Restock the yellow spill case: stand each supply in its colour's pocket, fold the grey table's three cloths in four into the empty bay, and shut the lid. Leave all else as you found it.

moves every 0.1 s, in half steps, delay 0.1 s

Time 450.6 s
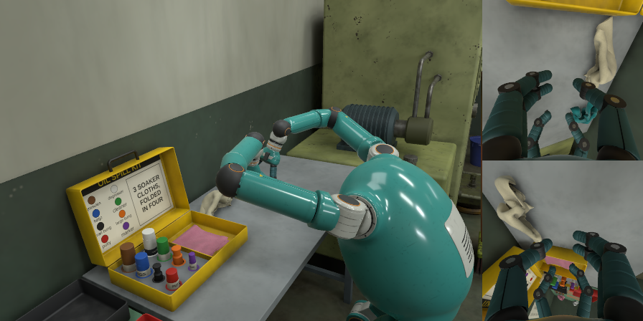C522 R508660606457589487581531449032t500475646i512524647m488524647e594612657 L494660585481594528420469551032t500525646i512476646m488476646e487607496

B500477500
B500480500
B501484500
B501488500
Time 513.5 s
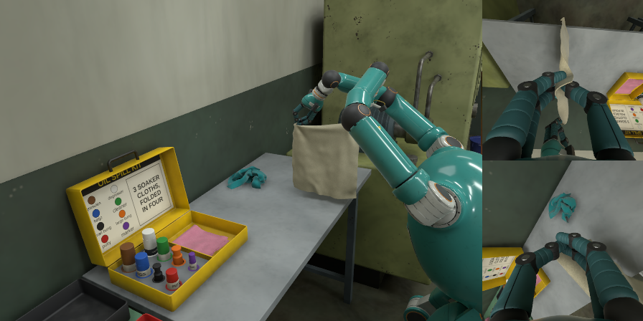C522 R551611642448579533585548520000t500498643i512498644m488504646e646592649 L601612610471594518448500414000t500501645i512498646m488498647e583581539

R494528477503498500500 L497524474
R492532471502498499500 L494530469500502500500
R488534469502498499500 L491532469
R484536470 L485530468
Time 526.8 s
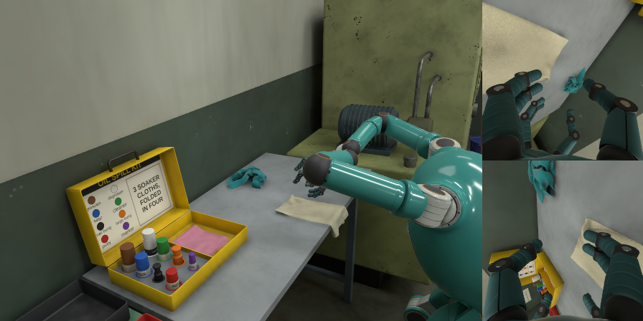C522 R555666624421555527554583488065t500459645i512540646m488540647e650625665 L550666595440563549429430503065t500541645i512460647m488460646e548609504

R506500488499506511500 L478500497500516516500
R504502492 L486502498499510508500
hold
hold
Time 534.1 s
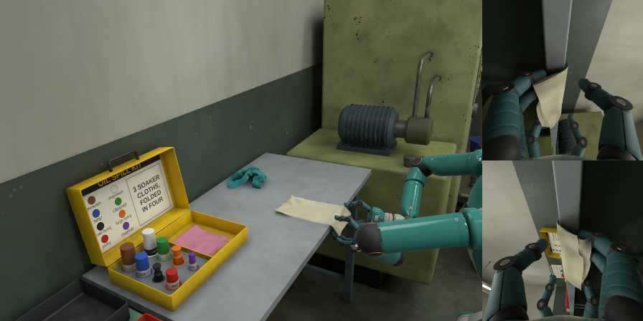C522 R596697597406488531488599504047t500468645i512532647m488532647e687667634 L581697571431488571508401491046t500532645i512469646m488469646e584656486

R505492496t500503500 L506492498t500487497i500511498m500511498
R503490498t500506499i500495499m500495499 L503492498t500498500i500502500m500502500
R502492499t500515496i500488497m500488497 L502490499t500491498i500508499m500508499
R502492499t500501500i500499500m500499500 L502492499t500502502i500499501m500499501
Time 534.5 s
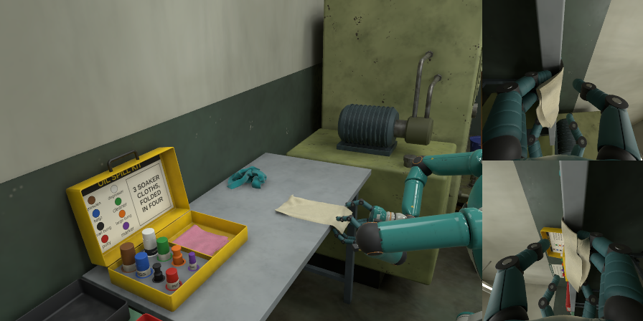C522 R597695596406488530488599504033t500476644i512526645m488526646e687666634 L582696571431488571508401491032t500525644i512475646m488475646e584655485

R502492499t500508498i500493499m500493499 L502494499t500496500i500503500m500503500
R502492499t500496502i500500501m500500501 L502494499t500502502i500500501m500500501
R502494499t500504500i500497500m500497500 L502492499t500495499i500504499m500504499
R502494499t500498502i500500501m500499501 L502494499t500500501i500502501m500502501
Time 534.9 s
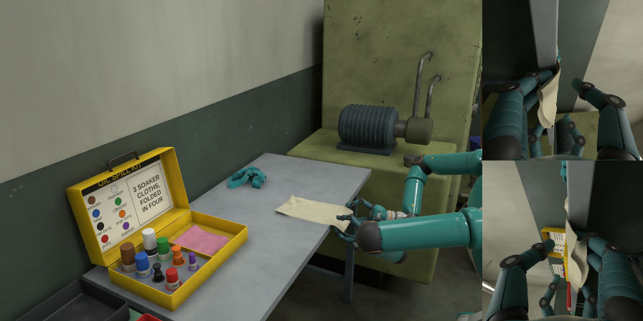C522 R598694596406488531488599504027t500479644i512522646m488523646e687665635 L582694570431488571508401491028t500522645i512478646m488477646e584654485

R502494499t500506499i500496500m500495500 L502496499t500493498i500505499m500505499
Rt500515495i500488497m500488497 Lt500501501i500500501m500500501
Rt500501500i500499500m500499500 L500498500
Rt500493502i500502501m500503501 Lt500502501i500499501m500499501
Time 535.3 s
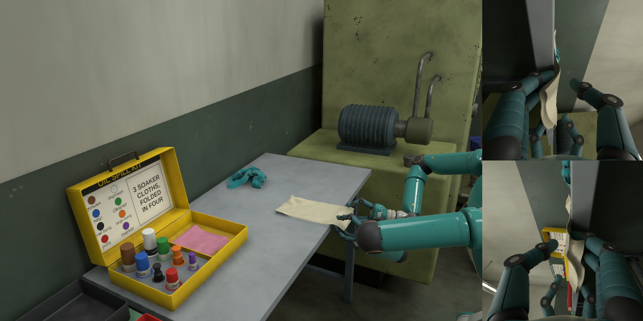C522 R598693596406488531488599504014t500486643i512517645m488516645e687665635 L582693570431488571508401491025t500521645i512479647m488479647e584654485

R500500500i500505502 Lt500501500
R500498500 L503498500
hold
L500500500
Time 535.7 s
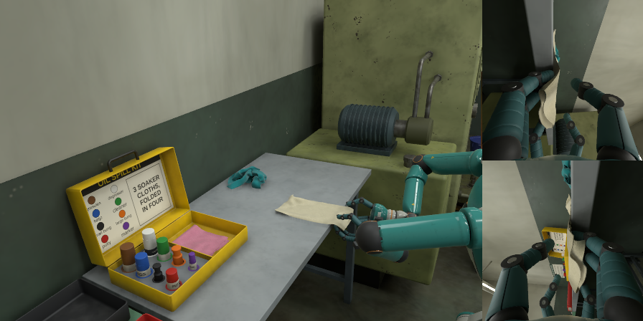C522 R598693596406488531488599504025t500478645i512520646m488520646e687665635 L583693570431488571508401491025t500522645i512479647m488479647e584654485

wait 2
L500500500
Rt500503500i500496500m500497500 Lt500497501i500505500m500505500
Rt500504500m500496500 Lt500496501m500506500
Rt500504500i500495500m500496500 Lt500495500i500506500m500506500
Rt500504500i500495500m500496500 Lt500494500i500506500m500506500
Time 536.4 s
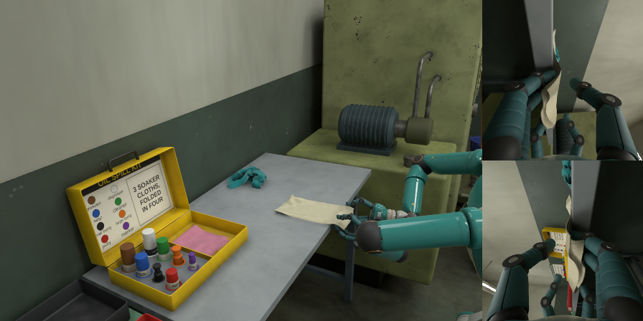C522 R598693596406488531488599504017t500482645i512516646m488517646e687665635 L583693570431488571508401491015t500517646i512485647m488485647e584654485

Rt500504500i500495500m500496500 Lt500494500i500506500m500506500
Rt500504500i500495500m500496500 Lt500494500i500506500m500506500
Rt500504500i500495500m500496500 Lt500494500i500506500m500506500
Rt500504500i500495500m500496500 Lt500494500i500506500m500506500
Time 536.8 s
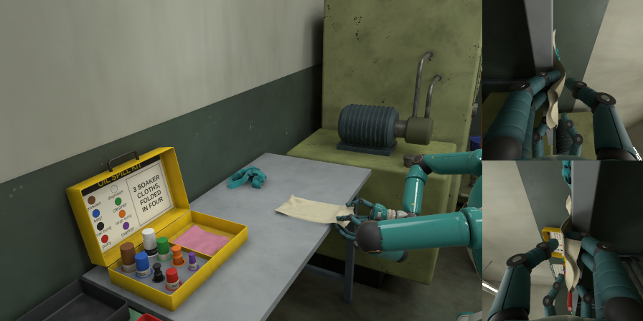C522 R598693596406488531488599504008t500486645i512511647m488513646e687665635 L583693570431488571508401491003t500511646i512491647m488491647e584654485

Rt500504500i500495500m500496500 Lt500494500i500506500m500506500
Rt500504500i500495500m500495500 Lt500494499i500506499m500507499
Rt500504500i500495500m500495500 Lt500492499i500507499m500507499
Rt500504500i500494500m500495500 Lt500486493i500512495m500512495
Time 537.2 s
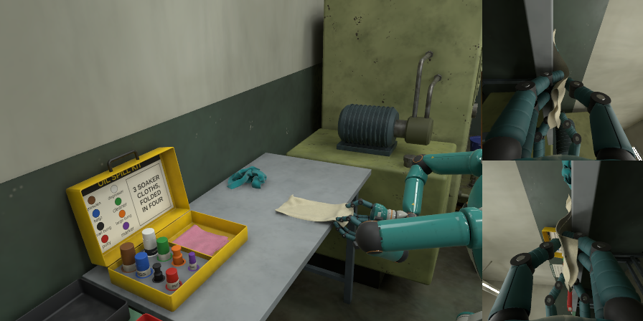C522 R598693596406488531488599504001t500490646i512507647m488508647e687665635 L583693570431488571508401491000t500508647i512494648m488494648e584654485

Rt500505500i500493499m500494500 Lt500473484i500521488m500522488
Rt500501499m500494499 Lt500464475i500529482m500530482
Ri500496498m500493499
Rt500516493i500486494m500489495 Lt500466476
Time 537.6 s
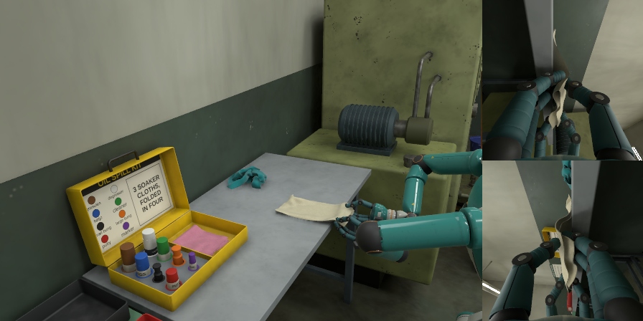C522 R598693596406488531488599504000t500488647i512505648m488505648e687665635 L583693570431488571508401491000t500506646i512496647m488495648e584654485

Rt500528485i500478488m500481489
Rt500536477i500471482m500475484 Li500527484
hold
hold
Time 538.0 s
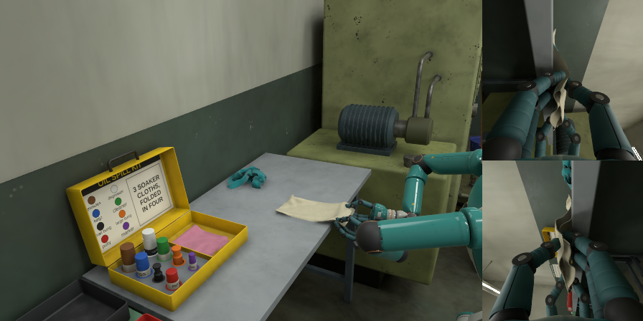C522 R598693596406488531488599504000t500492645i512504647m488503646e687665635 L583693570431488571508401491000t500506646i512496647m488495648e584654485

hold
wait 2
R500492500499500498500 L500492500499500498500
R502484499498500497500 L500482500498500497500
R502468499498498494500e500468510 L500468500495498497500
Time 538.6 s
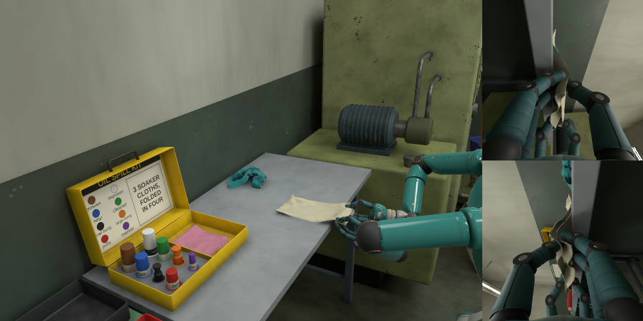C522 R598692596406489531489599504000t500493645i512504647m488503646e687664635 L583692570431489571508401492000t500506646i512496647m488495648e583652484

R500456500498498491500 L500458500492498493500
R501448502497498490500 L498448501494498492500e491450489
R500446500496498488500 L497446502493498491500e493444491
R497442500494500487500 L497442502491498489500
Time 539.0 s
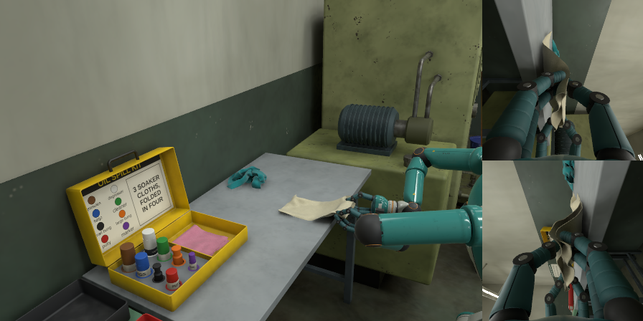C522 R598682596405496529496600501000t500493645i512504647m488503646e688653639 L582682571430496571503400497000t500506646i512496647m488495648e582642482

R495442504492500483500 L495442504489500486500
R494438505488498482500 L492438506488500482500
R491436505485500478500 L489436506485500478500
R489434506486500476500e508418504 L489434506484500477500
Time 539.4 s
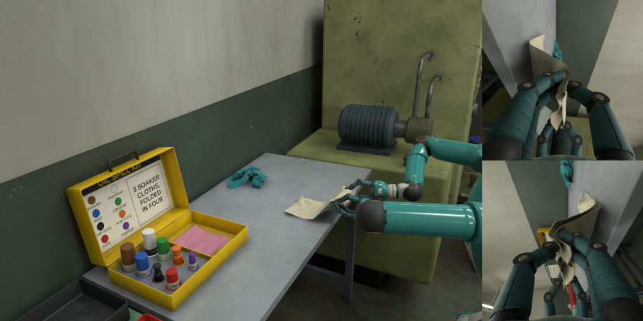C522 R596667597405513529511599493000t500493645i512503647m488503646e690640641 L581668572430513570489401507000t500506646i512496647m488495648e581628476

R489434506486500476500e512414503 L489432506486500476500
R489436506486500476500 L489434506486500476500
R491438507484500477500 L489436506484500477500
R492438506485500478500 L489438506487500480500
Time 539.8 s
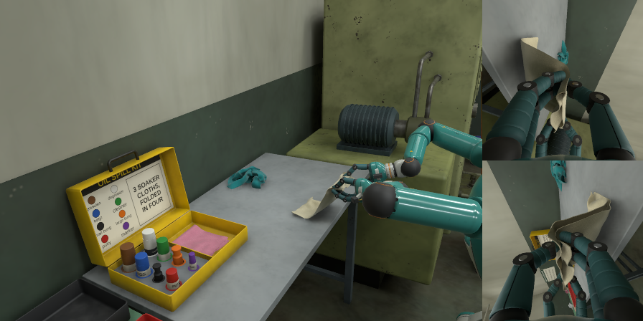C522 R594655598408530527526595484000t500493645i512503647m488502646e693623641 L578655573433531568473405517000t500506646i512496647m488495648e584612470

R494440505488500482500 L492440506489500480500
R492444503488500482500 L492444503489500480500e521450488
R494446505489500480500t500531479 L494444502489500483500
R497446502491500482500 L497446502489500483500
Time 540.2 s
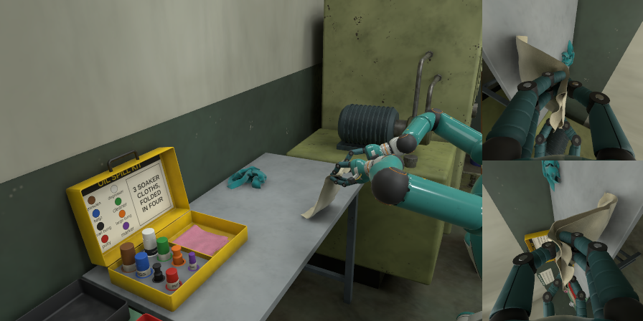C522 R592642599414545523540588475000t500493645i512503647m488502646e695612639 L577643574439546565460412525000t500506646i512497647m488495648e588601467

R498446501489500483500 L497446502489500483500
R500448500489500483500 L499448498489500483500
R503448498490500485500e502464486 L505448496489500483500
R509448493492500486500 L511448491492500486500
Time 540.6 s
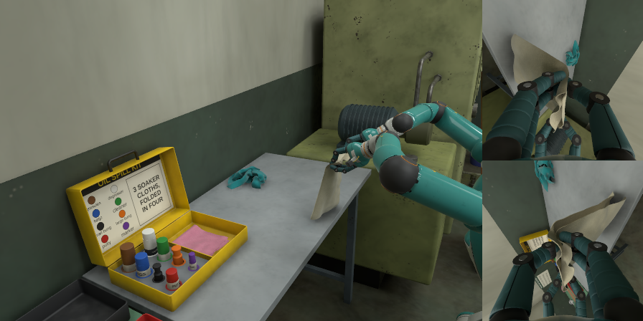C522 R592631599421558519551580468000t500493645i512503647m488502646e695605636 L577631574446558561449420532000t500506646i512497647m488496647e592595466

R517450489493500488500 L517450489493500488500
R522450485494500489500 L521450488494500489500
R524450486493500491500 L524450486493500491500e519472498
R526452485493500491500 L525452483493498491500
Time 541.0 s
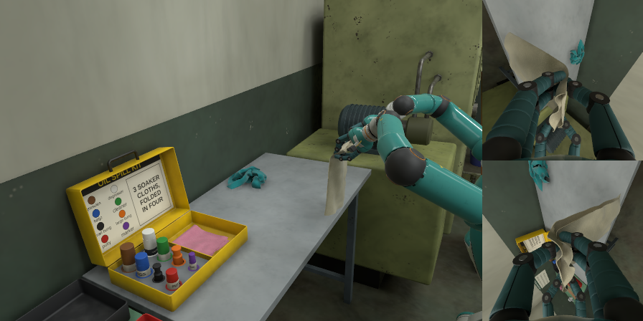C522 R596620596426565516557574464000t500493645i512503647m488502646e696599634 L581620572451566557443426536000t500506646i512497647m488496647e595589465

R528454483494500489500 L528454483494500489500
R528460483494500489500 L529460482494500489500
R529466482495500491500 L529466482494500492500
R532474480497500492500e510478490 L532474482495500494500e501498502
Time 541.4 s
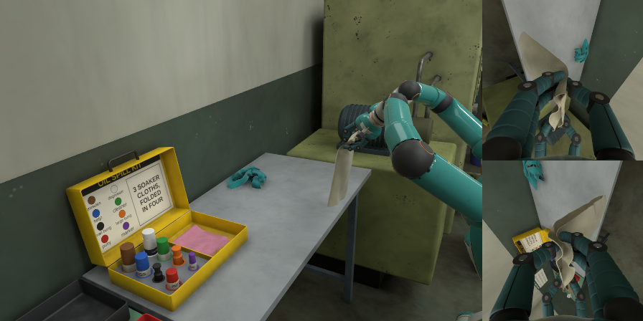C522 R604610592432572512563567461000t500493645i512503647m488502646e696594631 L588610567457573554437433539000t500506646i512497647m488496647e598585465

R534478478496500495500 L534480478496500495500e499500498
R534482478496500495500 L534484478496500495500
R534486478 L535484477e502496496
R535488480499500496500 L534486478498500497500e499504498
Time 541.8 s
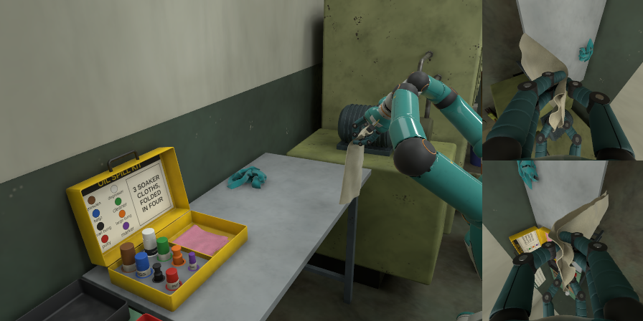C522 R610606588434574511565564460000t500493645i512503647m488502646e699590630 L595606563459575552435436541000t500506646i512497647m488496647e598585464

R532486480498500494500 L531488481498500494500e502500499
R524492486 L524492486
R515494490499500498500 L515492490499500498500
R508498497 L506498495
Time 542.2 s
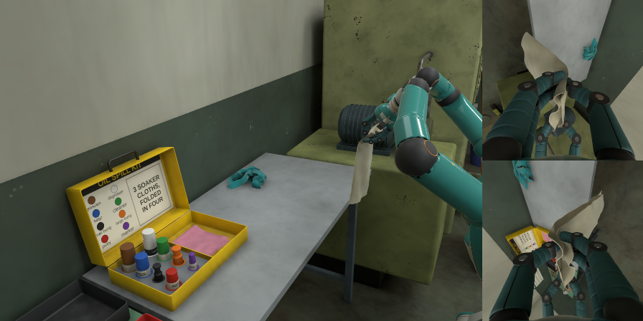C522 R616603584435576510567562459000t500493645i512503647m488502646e701589629 L601604559461576551433438542000t500506646i512497647m488496647e598584464

hold
hold
L500500500
hold
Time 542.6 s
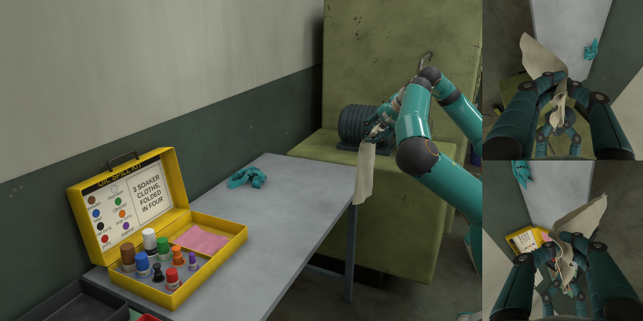C522 R617603584436576510567562459000t500493645i512503647m488502646e701589629 L601604559461577551433438542000t500506646i512497647m488496647e599584464

hold
hold
hold
hold
